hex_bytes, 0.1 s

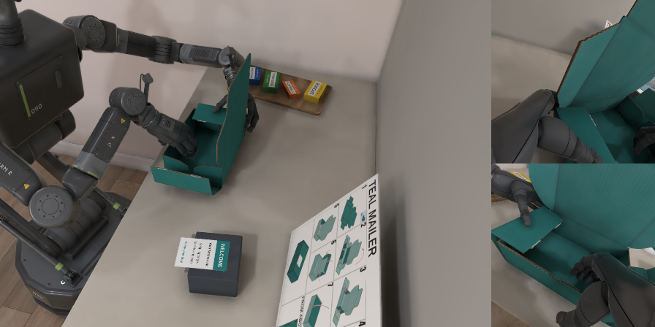R -166 813 876, -2 96 26, 99 5 -14, 66, tips 15 6 125, 21 87 125, 4 87 125, -12 88 121, -27 89 109. L -8 809 994, -42 45 -78, -90 -9 44, 96, tips 31 11 122, 21 -98 126, 4 -106 125, -12 -107 121, -28 -104 102. Base. Camera 1674, 3 71 70, 100 -4 0

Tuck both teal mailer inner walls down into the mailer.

81B7F67B28008008004F48008008008008008008008008008008008008008008008008008008008008002018067ED800800800800800800800800800800800800800800800800
